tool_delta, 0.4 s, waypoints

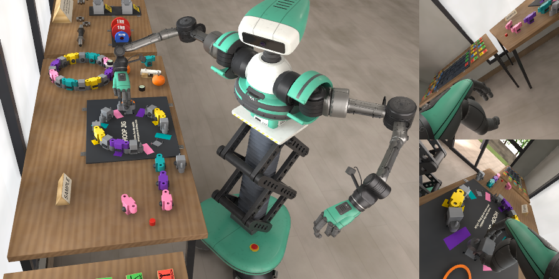R -299 1110 1670, 0 100 1, 22 1 -98, 30, tips 15 24 124, 24 69 126, 6 69 125, -10 43 56, -22 42 51. L 461 1051 903, -2 100 1, 95 2 31, 44, tips 16 -17 124, 24 -76 125, 7 -77 125, -10 -40 66, -21 -39 60. Base. Camera 1187, 5 62 79, 100 -8 0

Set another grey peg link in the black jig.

R508498502500500501485t502523493i498487497m500489496r500499500l501499501 L500500500500500500499t500500500i501500500r500500500l500500500 B500500500
